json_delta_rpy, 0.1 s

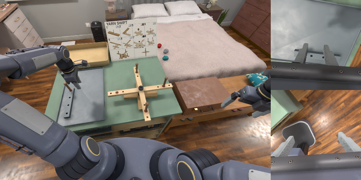R 287 -419 253, 0 0 -100, -30 -95 0, 110. L 436 384 154, 0 0 -100, -95 -31 0, 38. Base. Camera 44 6 693, 57 5 -82, 8 -100 0

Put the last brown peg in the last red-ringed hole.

{"right": {"position": {"x": 0.1, "y": 0.4, "z": 0.1}}, "left": {"position": {"x": 6.2, "y": 22.1, "z": -2.8}}}
